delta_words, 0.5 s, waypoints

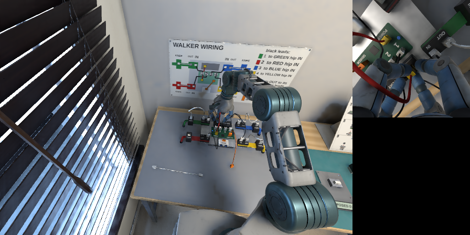R 235 693 606, -6 100 -4, 14 4 99, 3, tips 0 -12 155, 22 0 160, 0 10 157, -28 0 159. Base. Camera 806, 0 75 66, 100 0 0

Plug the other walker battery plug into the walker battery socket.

R down 9 close 3t500518490i500500500m500468476r500500500 B500500500
